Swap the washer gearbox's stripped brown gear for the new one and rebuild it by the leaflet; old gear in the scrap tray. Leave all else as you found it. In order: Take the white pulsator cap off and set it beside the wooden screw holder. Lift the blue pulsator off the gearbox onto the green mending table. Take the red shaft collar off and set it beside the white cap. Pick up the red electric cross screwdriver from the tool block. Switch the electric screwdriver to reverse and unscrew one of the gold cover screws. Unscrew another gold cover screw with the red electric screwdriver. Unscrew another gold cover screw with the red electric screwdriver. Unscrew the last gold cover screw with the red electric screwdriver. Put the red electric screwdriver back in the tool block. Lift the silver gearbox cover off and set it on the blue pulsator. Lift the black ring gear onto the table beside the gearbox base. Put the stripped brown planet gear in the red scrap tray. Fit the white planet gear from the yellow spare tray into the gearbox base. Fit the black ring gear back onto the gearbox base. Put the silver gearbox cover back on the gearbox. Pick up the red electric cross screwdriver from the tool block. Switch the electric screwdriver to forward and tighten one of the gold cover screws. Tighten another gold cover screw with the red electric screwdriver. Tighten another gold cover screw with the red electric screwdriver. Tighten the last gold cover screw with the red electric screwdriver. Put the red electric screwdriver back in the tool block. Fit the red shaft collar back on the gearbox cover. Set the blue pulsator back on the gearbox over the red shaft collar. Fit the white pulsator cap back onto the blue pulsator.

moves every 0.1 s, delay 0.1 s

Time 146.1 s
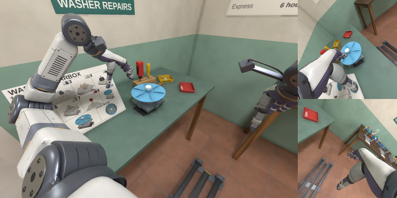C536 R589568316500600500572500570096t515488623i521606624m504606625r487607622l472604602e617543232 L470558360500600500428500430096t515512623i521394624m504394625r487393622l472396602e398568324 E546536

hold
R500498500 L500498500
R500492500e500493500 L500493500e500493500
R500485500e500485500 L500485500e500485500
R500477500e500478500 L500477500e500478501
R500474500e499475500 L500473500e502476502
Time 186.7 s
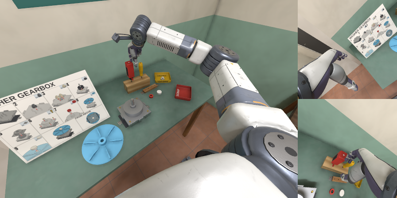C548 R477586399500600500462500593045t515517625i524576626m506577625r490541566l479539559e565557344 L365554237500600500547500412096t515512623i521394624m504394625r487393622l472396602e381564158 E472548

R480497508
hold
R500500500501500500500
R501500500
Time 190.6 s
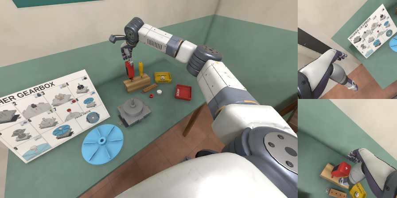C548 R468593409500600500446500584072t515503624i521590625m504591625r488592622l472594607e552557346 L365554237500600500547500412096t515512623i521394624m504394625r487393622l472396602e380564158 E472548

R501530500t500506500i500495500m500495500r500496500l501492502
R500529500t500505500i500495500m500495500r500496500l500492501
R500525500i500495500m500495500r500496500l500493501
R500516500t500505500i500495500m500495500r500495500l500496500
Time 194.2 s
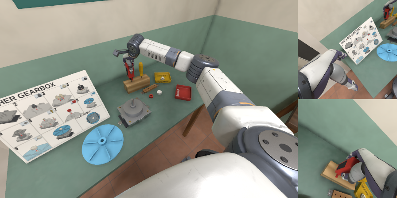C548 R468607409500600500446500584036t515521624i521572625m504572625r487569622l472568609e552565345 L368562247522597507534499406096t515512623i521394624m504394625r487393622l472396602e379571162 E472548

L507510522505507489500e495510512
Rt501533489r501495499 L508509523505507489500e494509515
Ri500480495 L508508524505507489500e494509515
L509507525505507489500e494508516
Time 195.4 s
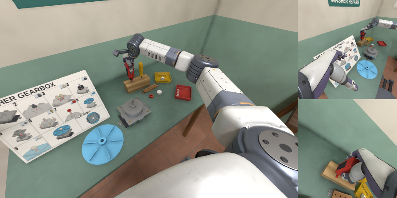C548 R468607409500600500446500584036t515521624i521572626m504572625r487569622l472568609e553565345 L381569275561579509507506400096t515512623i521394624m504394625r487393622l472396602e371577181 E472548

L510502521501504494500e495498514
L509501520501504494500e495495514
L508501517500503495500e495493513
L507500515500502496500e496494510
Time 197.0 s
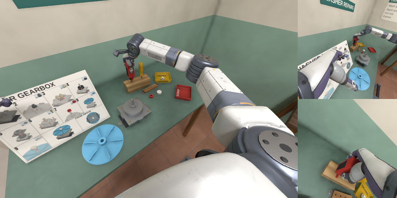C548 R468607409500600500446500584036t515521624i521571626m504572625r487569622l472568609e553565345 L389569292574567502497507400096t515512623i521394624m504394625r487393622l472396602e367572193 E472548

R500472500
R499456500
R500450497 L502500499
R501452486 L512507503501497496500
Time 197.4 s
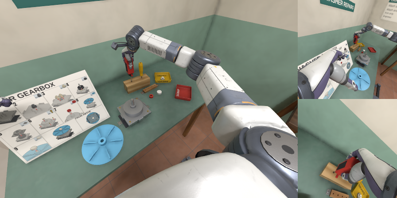C548 R468597409500600500446500584036t515521624i521571626m505572625r487569622l472568609e552562345 L389569292574567502497507400096t515512623i521394624m504394625r487393622l472396602e367572193 E472548

R502459472500499500500e514480500 L524515508502493492500
R503469457500498500500 L537523512503489488500
R505476448500498500500 L544526513504487486500
R505481442499498500500 L549530515504486484500
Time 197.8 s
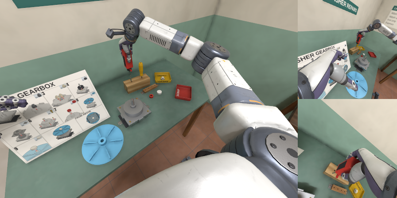C548 R469582397500600500445500584036t515521624i521571626m505572625r487569622l472568609e556554345 L399575296580558512508509401096t515512623i521394624m504394625r487393622l472396602e368573188 E472548

R504482442499498500500 L548530516504485484500e505507488
R503482441500497500500 L548531516504485483500e505511495
R504483444 L546529515504486484500
R503487457499498499500 L536522511503490488500
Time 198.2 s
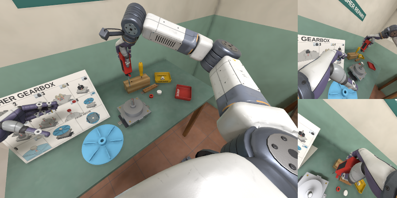C548 R471575375499600501443499582036t515521624i521571626m505572625r487569622l472568609e564553344 L418586303587539530529510405096t515512623i521394624m504394625r487393622l472396602e370577183 E472548

R502491473 L524513507502493493500
R501494482499499500500 L515508505501495495500
R500495484 L512509505501496496500
R501494484500499500500 L513509504501496496500
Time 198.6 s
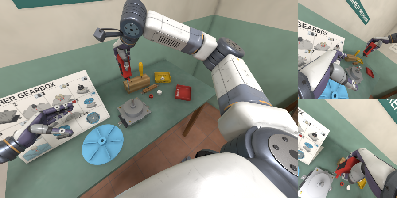C548 R472573364500600500442500581036t515521624i521571626m505572625r487569622l472568609e566551344 L428591306587529539538509408096t515512623i521394624m504394625r487393622l472396602e371580186 E472548

R501493483 L516508503501497496500e500507507
R501494482e501494499 L517508504502497495500e511531504
R502495476500499500500e501494499 L521513506502495493500e529564500
R502495469e501494499 L525517509502492491500e545581500
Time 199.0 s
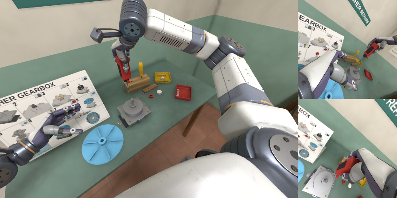C548 R472571357500600500441500581036t515521624i521571626m505572625r487569622l472568609e566550344 L434594308587522543543508410096t515512623i521394624m504394625r487393622l472396602e371584188 E472548

R503497464499499500500e499495500 L528519510502490490500e557583500
R503509461499498500500 L530519511503488488500e572579500
R503526458 L532520512503487486500e588575499
R503539458500498499500 L537520516502489489500e589561506
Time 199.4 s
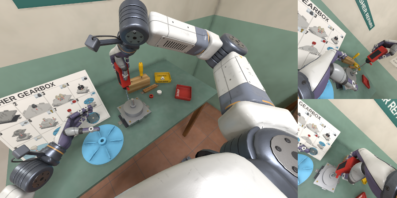C548 R473572343499600500439500579036t515521624i521571626m505572625r487569622l472568609e566548344 L445601312583508555555504417096t515512623i521394624m504394625r487393622l472396602e392615189 E472548

R503543460 L543520521501493494500e577545516
R502539470500499500500 L541516524e556529523
R501534481 L534511523
R501521492 L520505515
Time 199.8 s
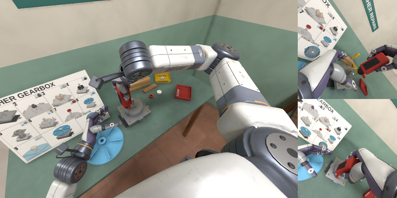C548 R474588329500600500438500579036t515521624i521571626m505572625r487569622l472568609e564554344 L460608321578500562562500422096t515512623i521394624m504394625r487393622l472396602e421634193 E472548

L509502506500500500500
hold
hold
R500499499
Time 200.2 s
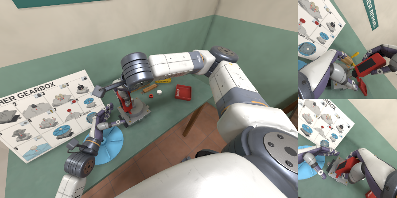C548 R474592328500600500438500579036t515521624i521571626m505572625r487569622l472568609e565558344 L463609323578500562562500422096t515512623i521394624m504394625r487393622l472396602e428636197 E472548

R500499500t503534489i499480494m500491498r501494498
hold
hold
hold
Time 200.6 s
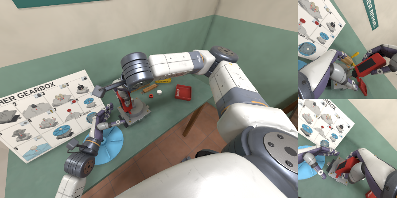C548 R474592328500600500438500579036t515521624i521571626m504572626r488569622l472568609e565558344 L463609323578500562562500422096t515512623i521394624m504394625r487393622l472396602e427636197 E472548

L508500507
L517501513500501500500
L522501517
L520501517500501500500
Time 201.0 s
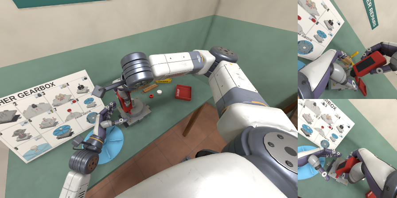C548 R474592328500600500438500579036t515521624i521571626m504572626r488569622l472568609e565558344 L467609326579500562562500421096t515512623i521394624m504394625r487393622l472396602e430637200 E472548

L512500513
L504500510
L498500507
L496500506
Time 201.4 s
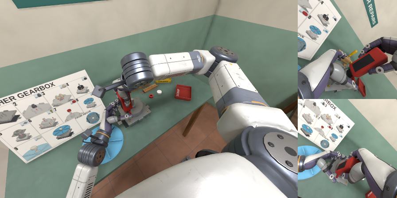C548 R474592328500600500438500579036t515521624i521571626m504572626r488569622l472568609e564558344 L471609331579500561561500421096t515512623i521394624m504394625r487393622l472396602e435639206 E472548

L495500506
L494500506
L494500506
L495500505t500496502
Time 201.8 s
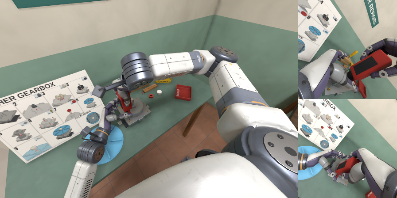C548 R474592328499600500438499579036t515521624i521572626m504572626r488569622l472568609e565557344 L470609334579500561561500421096t515516622i521394624m504394625r487393622l472396602e433638208 E472548

L500500498t500495502
L504500490
L499500483
L488499479t500499500
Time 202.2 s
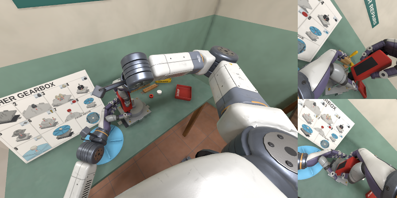C548 R474592328500600500438500578036t515521624i521571626m504572626r488569622l472568609e565558344 L470609332579500561561500421096t515511623i521394624m504394625r487393622l472396602e433638208 E472548

L473499473t500501500
L461498468500501500500
L455494468500502502500
R499498499t501534489m500491497r501496499 L455488471499504505500
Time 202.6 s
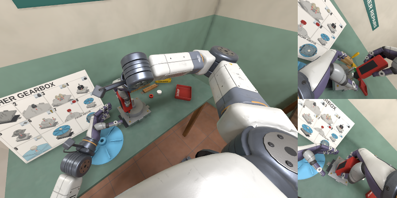C548 R474592328500600500438500579036t515521624i521571626m504572626r488569622l472568609e565558344 L459609322579501561561500421096t515512623i521394624m504394625r487393622l472396602e424635197 E472548

R499494500 L458481478498508509500e415446485
R500490500499500500500 L460477483498511512500e405427494
R500492501 L468481489498509510500
R500497500 L478488492498506507500
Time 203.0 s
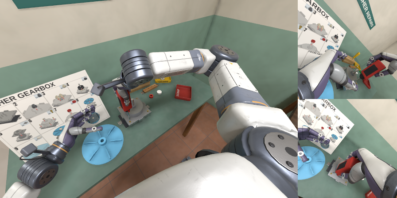C548 R474590328500600499438500578036t515521624i521571626m504572626r488569622l472568609e564557344 L443602313585512552552505415096t515512623i521394624m504394625r487393622l472396602e393616190 E472548

R500501500 L488491494499504505500
R501502500 L489492495499504504500e479468500
R500503500 L489492496499504504500e481468500
R500502500 L488492496499503504500e480464501
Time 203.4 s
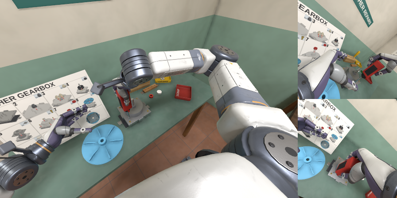C548 R474590328500600499438501578036t515521624i521571626m504572626r488569622l472568609e564557344 L437598311586519547546507412096t515512623i521394624m504394625r487393622l472396602e378599190 E472548

R500503500499500500500 L492492496500504504500e478456505
R500503500 L491492495499504504500e478448506
L485493497498502504500e486462500
L482493496498502504500
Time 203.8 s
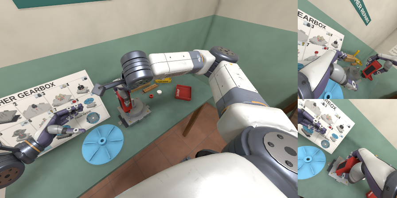C548 R474592328500600498438501579036t515521624i521571626m504572626r488569622l472568609e565558344 L433596309587524542542508409096t515512623i521394624m504394625r487393622l472396602e370583191 E472548

L485492494499504504500
L487489493500505504500
L487489494500504505500
L487490495499504505500
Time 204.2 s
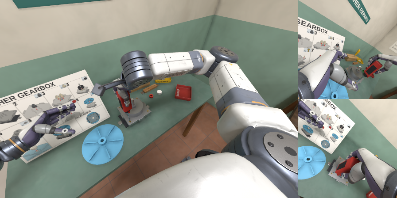C548 R474592328500600498438501578036t515521624i521571626m504572626r488569622l472568609e565558344 L427593307588529538537509408096t515512623i521394624m504394625r487393622l472396602e370581188 E472548

L487491495499504505500
L478486493498506507500e498488495
R500499499 L466478488498510511500e497483495
L455469484497513514500
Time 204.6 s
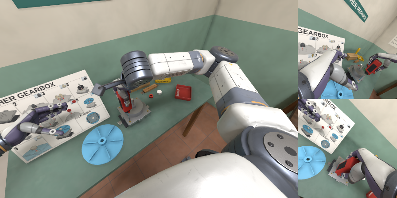C548 R474592328500600498438501578036t515521624i521571626m504572626r488569622l472568609e565558344 L420588304587538532530510405096t515512623i521394624m504394625r487393622l472396602e370578185 E472548

L453467482497514515500
L452467482496514516500
L453468482496513516500
L458472484497512514500
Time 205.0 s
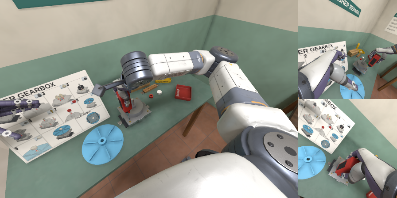C548 R474592328500600498438501579036t515521624i521571626m504572626r488569622l472568609e565558344 L401577297581556514510510401096t515512623i521394624m504394625r487393622l472396602e369572185 E472548

L466477487497510512500
L478485492498507508500
L489493496
L498499499499501501500
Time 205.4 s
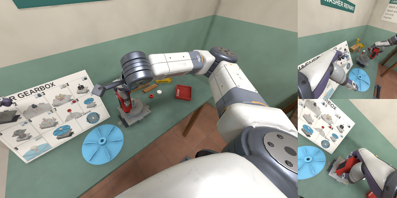C548 R474592328500600498438501579036t515521624i521571626m504572626r488569622l472568609e565558344 L389569292574567503497508400096t515512623i521394624m504394625r487393622l472396602e367571191 E472548

hold
hold
R500500500
R500501501
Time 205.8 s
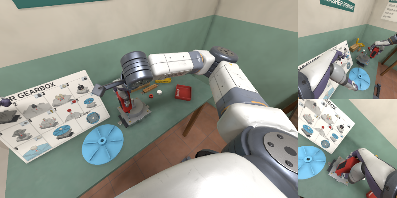C548 R474592328500600498438501578036t515521624i521571626m504572626r488569622l472568609e565558344 L389569292574568502497507400096t515512623i521394624m504394625r487393622l472396602e367571192 E472548

R500503501
R500505500
R500505499
R500503499
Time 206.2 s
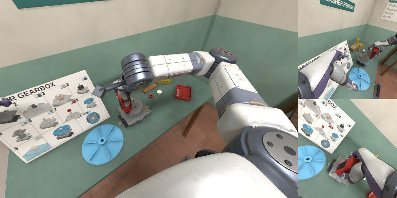C548 R474594328500600498438501578036t515521624i521571626m504572626r488569622l472568609e565559344 L389569292574568502497507400096t515512623i521394624m504394625r487393622l472396602e367571192 E472548

R500501500
hold
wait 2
R500501500
R500505500
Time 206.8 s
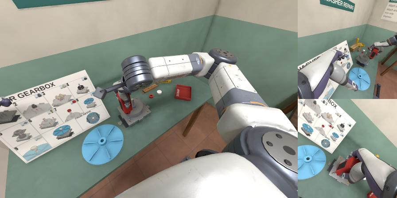C548 R474595328500600498438501578036t515521624i521571626m504572626r488569622l472568609e565559344 L389569292574568502497507400096t515512623i521394624m504394625r487393622l472396602e367571192 E472548

R500509500
R501511499
R501510500
R501508500t503534488i500481494r500496499
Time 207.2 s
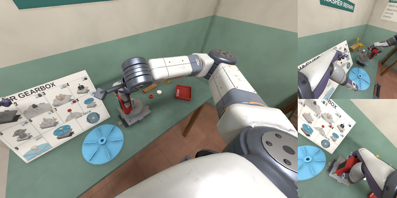C548 R473595329499600499438500579036t515521624i521571626m504571625r488569622l472568609e565560345 L389569292574568503497507400096t515512623i521394624m504394625r487393622l472396602e366571193 E472548

R501507501
hold
R501506500
hold
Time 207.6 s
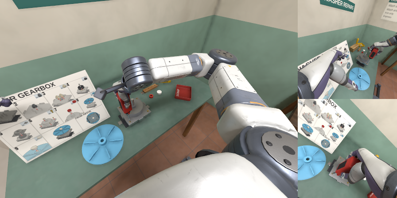C548 R474595328499600499438500579036t516521624i521572625m504572625r487569621l472568609e565560344 L389569292574568503497507400096t515512623i521394624m504394625r487393622l472396602e367571193 E472548

R501506500
hold
hold
hold
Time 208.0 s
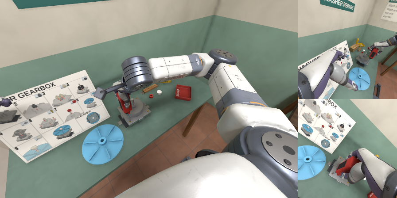C548 R474595328499600499438500579036t516521624i521572625m504572625r487569621l472568609e565560344 L389569292574568503497507400096t515512623i521394624m504394625r487393622l472396602e366571193 E472548

Rt501533489
hold
hold
hold
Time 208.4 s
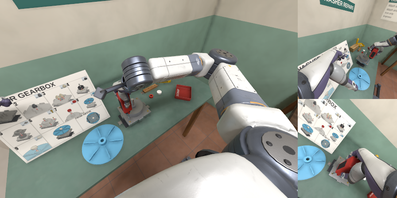C548 R474595329499600499438500579036t516521624i521572625m504572625r487569621l472568609e565560344 L389569292574568503497507400096t515512623i521394624m504394625r487393622l472396602e366571193 E472548

hold
R501507500
R501506500
hold
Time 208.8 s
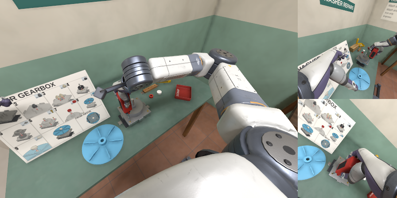C548 R474594329499600499438500579036t516521624i521572625m504572625r487569621l472568609e565560344 L389569292574568503497507400096t515512623i521394624m504394625r487393622l472396602e366571193 E472548

hold
hold
hold
R500506500
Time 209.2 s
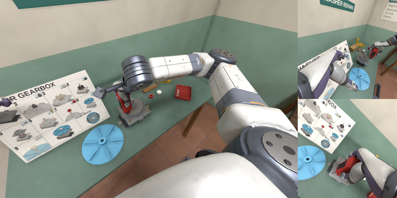C548 R474594328499600499438500579036t516521624i521572625m504572625r487569621l472568609e565560344 L389569292574568503497507400096t515512623i521394624m504394625r487393622l472396602e366571193 E472548

hold
hold
Rt500533489m500490497r501495499
R501507500
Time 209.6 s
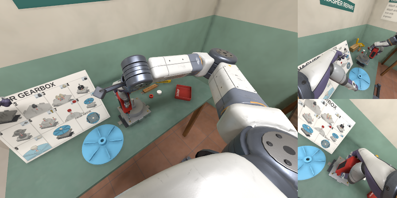C548 R473594328499600499438500579036t516521624i521572625m504572625r487569621l472568609e565559344 L389569292574568503497507400096t515512623i521394624m504394625r487393622l472396602e367571193 E472548

hold
hold
hold
hold
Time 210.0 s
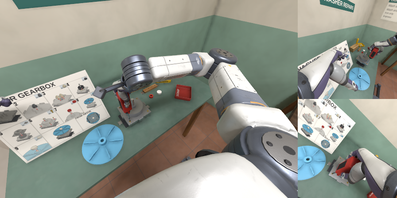C548 R473594328499600499438500579036t516521624i521572625m504572625r488569621l472568609e565559344 L389569292574568503497507400096t515512623i521394624m504394625r487393622l472396602e366571193 E472548

hold
hold
hold
R501507500
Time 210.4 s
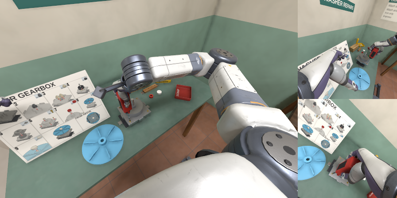C548 R473594329499600499438500579036t516521624i521572625m504572625r488569621l472568609e565559344 L389569292574568503497507400096t515512623i521394624m504394625r487393622l472396602e366571193 E472548

hold
hold
R501506500
hold
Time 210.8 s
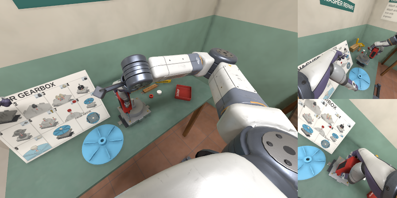C548 R474594328499600499438500579036t516521624i521572625m504572625r488569621l472568609e565559344 L389569292574568503497507400096t515512623i521394624m504394625r487393622l472396602e366571193 E472548

hold
hold
hold
hold
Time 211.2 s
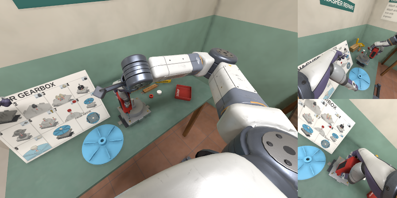C548 R474594328499600499438500579036t516521624i521572625m504572625r488569621l472568609e565559344 L389569292574568503497507400096t515512623i521394624m504394625r487393622l472396602e366571193 E472548

hold
hold
hold
hold
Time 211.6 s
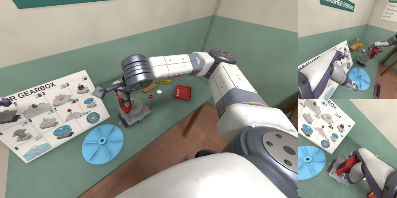C548 R474594328499600499438500579036t516521624i521572625m504572625r488569621l472568609e565559344 L389569292574568503497507400096t515512623i521394624m504394625r487393622l472396602e366571193 E472548

hold
hold
Rt499533489
hold
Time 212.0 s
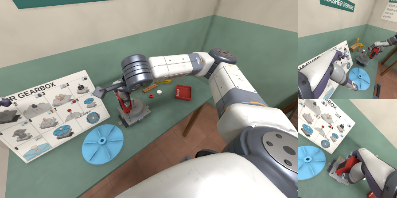C548 R474594328499600499438500579036t516521624i521572625m504572625r488569621l472568609e565559344 L389569292574568503497507400096t515512623i521394624m504394625r487393622l472396602e367571193 E472548

R500507500
hold
hold
R501506500
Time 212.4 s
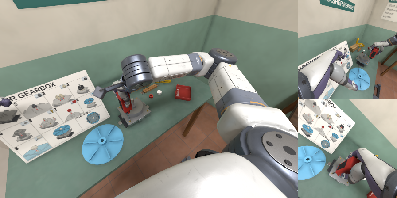C548 R473594328499600499438500579036t514521624i521571625m504572625r488569622l472568609e565559344 L389569292574568503497507400096t515512623i521394624m504394625r487393622l472396602e366571193 E472548

hold
hold
hold
hold
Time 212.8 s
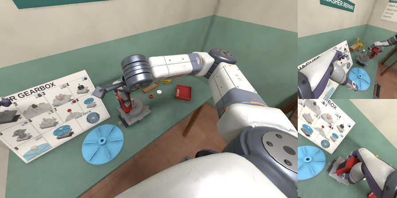C548 R474594328499600499438500579036t514521624i521571625m504572625r488569622l472568609e565559344 L389569292574568503497507400096t515512623i521394624m504394625r487393622l472396602e366571193 E472548

Rt502533489i499481495m501490497
hold
hold
R501504500
